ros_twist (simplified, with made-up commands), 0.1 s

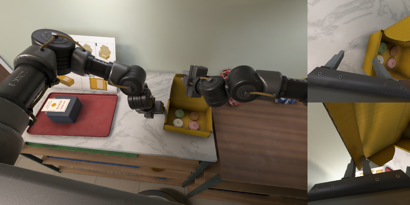R 610 -26 236, 79 40 -47, -51 1 -86, 18. L 511 80 66, 36 -21 -91, 0 -97 23, 85. Base. Head 11 53. Camera 115 15 672, 60 11 -79, 19 -98 0

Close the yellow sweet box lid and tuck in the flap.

right_twist: {linear: {x: -0.004, y: 0.000, z: -0.003}, angular: {x: 0.06, y: -0.09, z: 0.06}}
right_gripper: {position: 0.058}
left_twist: {linear: {x: 0.000, y: 0.000, z: 0.000}, angular: {x: 0.00, y: 0.00, z: 0.00}}
left_gripper: {position: 0.085}
cmd_vel: {linear: {x: 0.000, y: 0.000}, angular: {z: 0.00}}
head: {pan: 0.00, tilt: 0.00}
